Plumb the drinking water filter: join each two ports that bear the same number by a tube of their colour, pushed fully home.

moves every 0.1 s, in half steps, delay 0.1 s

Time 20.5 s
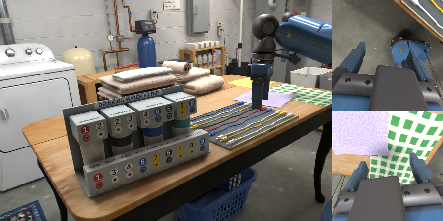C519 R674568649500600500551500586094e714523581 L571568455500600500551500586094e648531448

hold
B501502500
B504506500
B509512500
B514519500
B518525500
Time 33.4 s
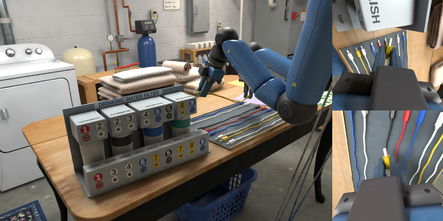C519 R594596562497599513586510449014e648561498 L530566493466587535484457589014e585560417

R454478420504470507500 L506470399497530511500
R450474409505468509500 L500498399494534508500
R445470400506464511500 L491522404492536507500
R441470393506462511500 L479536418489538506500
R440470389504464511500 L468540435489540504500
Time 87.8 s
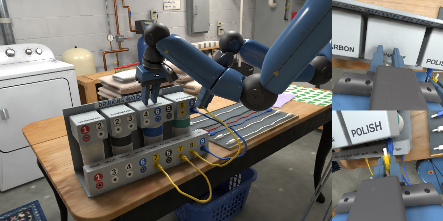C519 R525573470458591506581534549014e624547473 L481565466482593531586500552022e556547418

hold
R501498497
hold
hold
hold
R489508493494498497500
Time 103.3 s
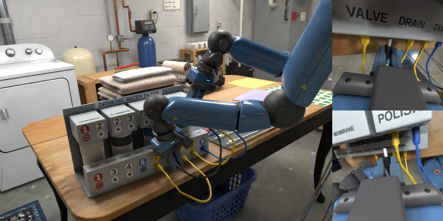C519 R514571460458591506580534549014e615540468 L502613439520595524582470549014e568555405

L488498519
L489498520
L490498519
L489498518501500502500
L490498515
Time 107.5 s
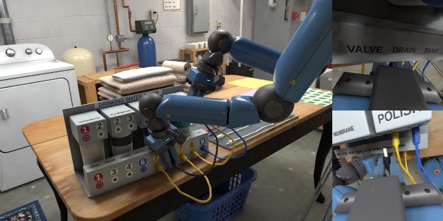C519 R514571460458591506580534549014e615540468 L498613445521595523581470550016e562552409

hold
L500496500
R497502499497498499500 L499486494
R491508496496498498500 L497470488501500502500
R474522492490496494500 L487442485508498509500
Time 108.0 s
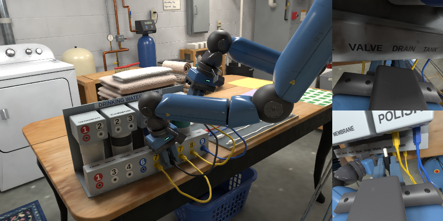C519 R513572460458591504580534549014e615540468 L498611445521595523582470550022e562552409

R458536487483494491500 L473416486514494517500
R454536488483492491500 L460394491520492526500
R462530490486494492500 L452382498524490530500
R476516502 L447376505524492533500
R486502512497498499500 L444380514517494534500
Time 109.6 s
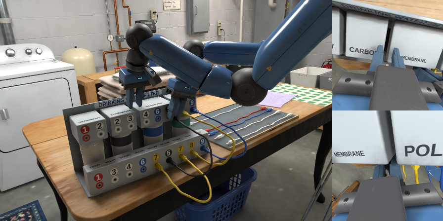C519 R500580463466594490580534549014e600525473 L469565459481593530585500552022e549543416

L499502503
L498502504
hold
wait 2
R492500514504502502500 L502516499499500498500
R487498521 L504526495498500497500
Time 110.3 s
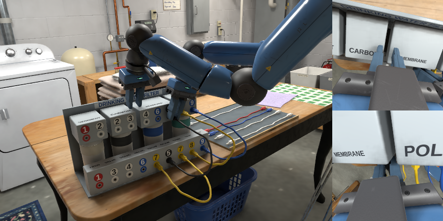C519 R500580463466594490580534549014e600525473 L469566459481593530585500552022e549543416

R484498528505502504500 L503520498
R481498532
R483496531505504504500
hold
hold
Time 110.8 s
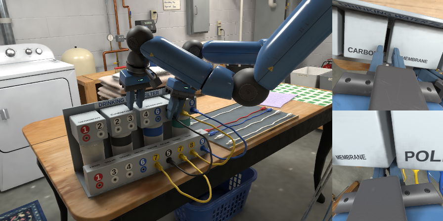C519 R499580464466594490580534549014e599523474 L469566459481593531585500552022e549543416

R485496525
hold
R489498518504502502500
R495500507501502502500
R500500500500500500500
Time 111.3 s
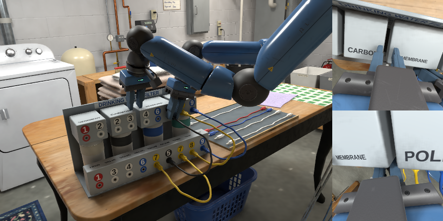C519 R499580464466594490580534549014e599523474 L469566459481593531585500552022e549543416

R505502493
R505502493 L502520499
R505502493
R505502493498500497500
hold
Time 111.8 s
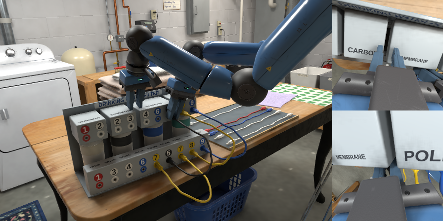C519 R499580464465593490580535549014e600524473 L469566459482594530585500552022e549543416

hold
R502502496499500498510 L502504499
R500502500499500498508 L502488499
L502486499
hold
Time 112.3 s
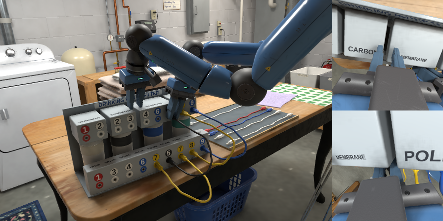C519 R499580464466593490580535549018e600524473 L470565459483594530585499552022e548543416

hold
R501498502
R507488500502500499500 L498498501
R513474499504502502500 L499498498501500502500
R517456502512506509500 L497496495507500505500
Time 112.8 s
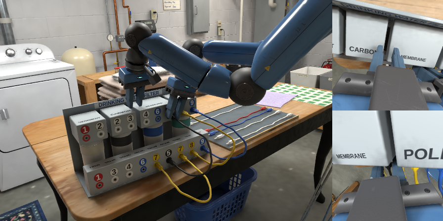C519 R500578464466594491580534549022e600525473 L469565459483594530585499552022e548543416

R525442507520510514500 L497494495512498509500
R536436518525514520500 L507488500516496512500
R547438533528520521500 L520484511517492513500
R562450552522522515500 L538484526515486510500
R576466567513522511500 L554484541512482505500
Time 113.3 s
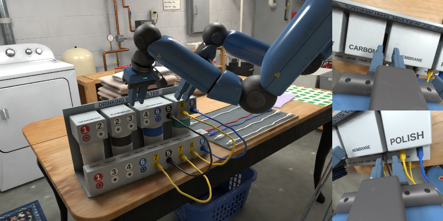C519 R510563469452587514581537546022e611537470 L472562460472587540583501556022e554547413

R588488581505522504500 L562488547509480499500
R597504587498522501500 L565490548505476497500
R599518586495522499500 L562496543504474495500
R598530584493524495500 L560498539506472494500
R598540584492524493500 L556498537508472493500
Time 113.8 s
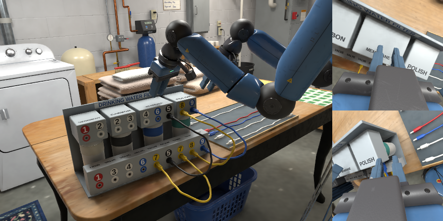C519 R537563493455586525588539526022e634552478 L490559473464585538566494575022e569554416

R596548583491522492500 L553500536508470493500
R596552583487524489500 L554502538508468493500
R594552582483524487500 L556500537509468492500
R594552582484526484500 L556500537511466491500
R594552582485528486500 L554500538513464490500
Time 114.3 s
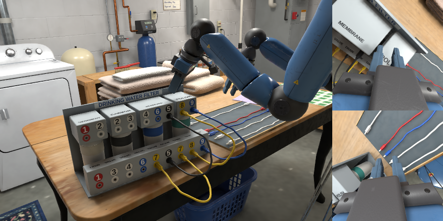C519 R564577516470593522595531501022e650558483 L506560483458585533540484590022e577556418

R594550579487532485500 L554500538515462489500
R594550579487534485500 L556502537515462487500
R593550580487536485500 L555506535517462486500
R592548579489536485500 L552514534517462486500
R587546574492536486500 L551536535512464484500
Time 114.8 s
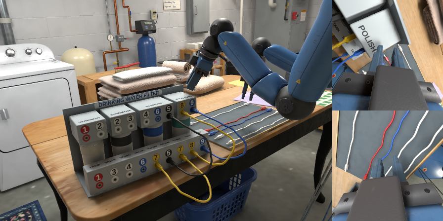C519 R589591538489598515593516467022e659559486 L520561493457585530502467594022e583556421

R583544572493538488500 L550560534507466480500
R576540567495536491500 L545586530498468476500
R572538565496534493500 L544606528487468470500
R568538562496534493500 L541616527481468467500
R567536560495534491500 L540618525477468465500
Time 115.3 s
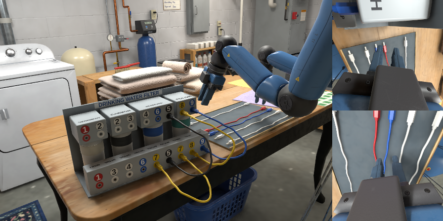C519 R609601555500599511579507439022e661559489 L532582501469594515469474592022e585556424

R562532554496532493500 L538608522479468468500
R552528546497528495500 L535594521483470475500
R541520534498522497500 L527572514490478483500
R529512522498516497500 L517548509496484489500
R515506510 L509522504499492494500
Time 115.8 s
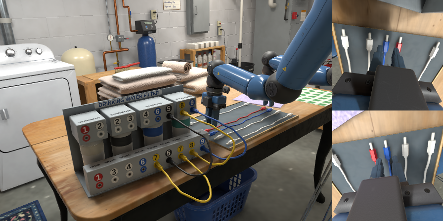C519 R624609568508600505560500420022e661558496 L541609507491599494441499581022e580549438

R504500502
L502500499500500500500
hold
R500502500 L500502500
R500510500 L500510500
R499520498 L500518500
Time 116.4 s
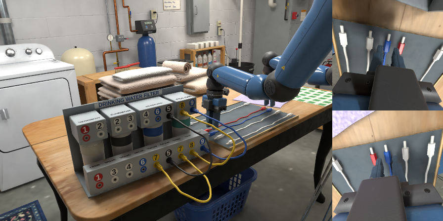C519 R624610568508600506559500420022e661558496 L542610507492599494441500580022e580549438

R499528498500498500500 L500528500
R500534500 L499534498500502500500
R500528500 L500528500
R500516500 L500516500
R500506500 L500506500
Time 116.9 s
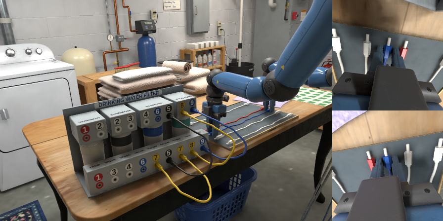C519 R624618568508600506560499420022e661558496 L542618507492599494441500581022e580548439

hold
hold
R500504500500500500478 L500504500500500500478
hold
hold
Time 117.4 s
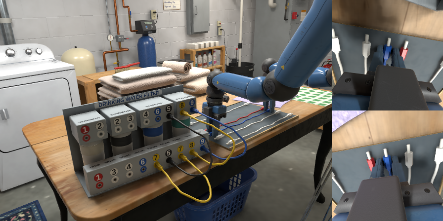C519 R624618568508600506560500420022e661558496 L542618507492600494441500581022e580549439

hold
hold
hold
hold
hold
R498488501 L500490500
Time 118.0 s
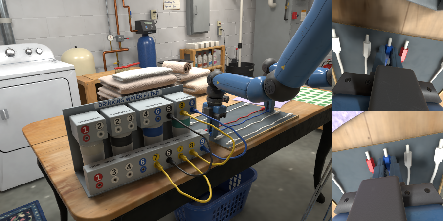C519 R624618568508600506560500420014e661558496 L542618507492600494441500581014e580549439

R496472498502498499500 L501472497500502500500
R490452487503492501500 L501450486500510504500
R482436473505484501500 L504436467501520506500
R472428456508474502500 L508428447505532509500
R460430440511466503500 L510426429507542512500
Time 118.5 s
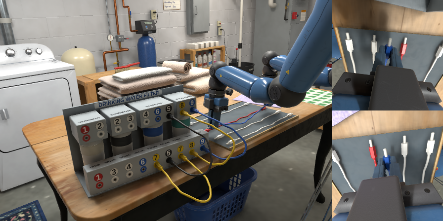C519 R620604563506599511569504428014e662559491 L542604501487599498454496589014e584554430

R450438425512460505500 L511430415508550514500
R442448416513458506500 L508434410509554516500
R437454412514458508500 L501434418512554516500
R434456406512458509500 L494432430513554515500
R429460402509460508500 L481430447514550513500
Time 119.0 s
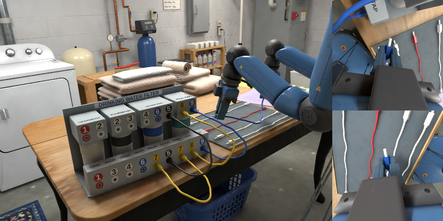C519 R604589540493597524591516461014e668561480 L544585479477595519503482598014e595560405

R427466399508464509500 L470434460512546509500
R430474404505470509500 L465446472508540507500
R438484413502474508500 L467460480504532502500
R452492433501482506500 L473478486500524500500
R466498453501488506500 L482490489499516498500
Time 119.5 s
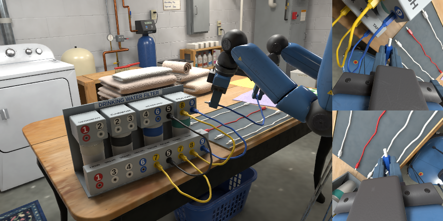C519 R588583517480594526596524487014e669561478 L536572471481593532535476590014e594561403

R481500476 L492496493499508498500
R495500491500498500500
hold
L501500502
hold
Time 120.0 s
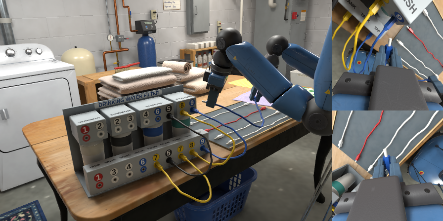C519 R585583512478594526596525490014e669561478 L534572470483593533540476588014e592560404

hold
hold
L502500499
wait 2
R500500500
hold
B500503501
B502513504
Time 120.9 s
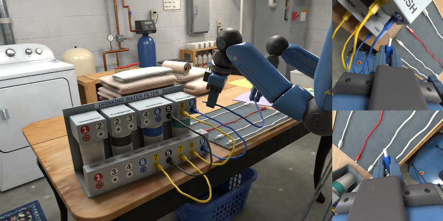C519 R585583512478594526596525490014e668561478 L534572470483593533540476588014e592560404

B504527508
B505540512
B506549515
B507554517
B507555518
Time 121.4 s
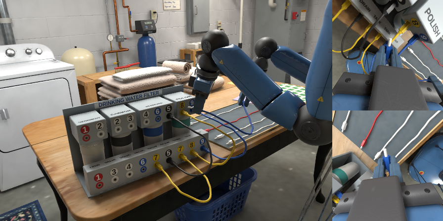C519 R564583494477594525597525495014e649561464 L515572450482593532536476590014e576560387

L503498501 B507551517
B506545514
B504535511
B503523508
hold
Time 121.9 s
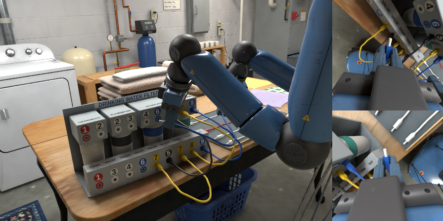C519 R542583474476594524597525500014e629561449 L496572428481593531531475592014e561560368

hold
hold
hold
hold
hold
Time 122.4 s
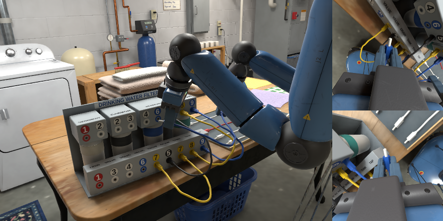C519 R544583476475594523597526500014e630561450 L498571429480593531531476592014e561560369

hold
hold
hold
hold
hold
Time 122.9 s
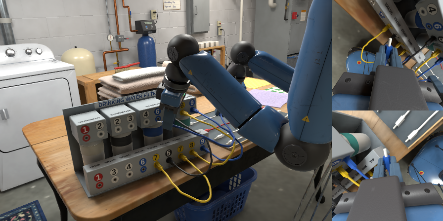C519 R543583475475594524597525500014e629561449 L497572428480593531531476592014e561560368

E499500
E484500
E457500
E429500
E415500
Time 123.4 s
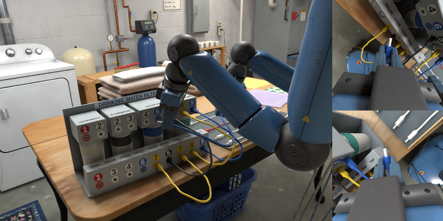C519 R543583475476594524597525500014e629561449 L497572428480593531531476592014e561560368

E424500
E451500
hold
hold
hold
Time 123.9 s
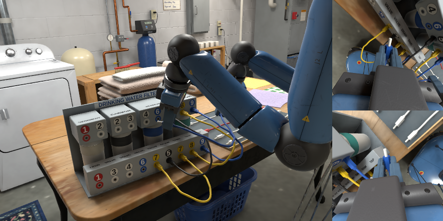C519 R543583475476594524597525500014e629561449 L497572428480593531531476592014e561560368

hold
hold
hold
R493486496501498501500 L497504497501504499500
R484470491503494503500 L494512497501510499500
R471456482506486505500 L487526496503518497500
